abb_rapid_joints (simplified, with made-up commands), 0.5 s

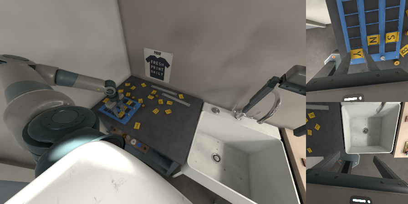R joints 115 36 -93 114 -67 92 -101, 504 -138 416, 0 0 -100, 0 -100 0, 128. L joints 67 96 -103 124 -110 59 134, 315 537 60, 0 -1 -100, 98 18 0, 48. Torso joints 865. Base. Head 39 48. Camera 115 51 708, 52 42 -75, 63 -78 0
T_ROB_R: MoveAbsJ [114.8,35.7,-93.4,114.5,-67.2,91.8,-101.4], v10, fine, tool0;
T_ROB_R: g_MoveTo 128.0;
T_ROB_L: MoveAbsJ [66.9,95.9,-102.5,124.2,-109.8,59.5,133.6], v10, fine, tool0;
T_ROB_L: g_MoveTo 47.9;
Set_torso [865.2];
Set_base [0.0,0.0,0.0];
Set_head [39.0,48.1];

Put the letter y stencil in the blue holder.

T_ROB_L: MoveAbsJ [64.4,93.1,-104.6,121.9,-112.5,55.7,136.2], v60, fine, tool0;
T_ROB_L: g_MoveTo 62.9;
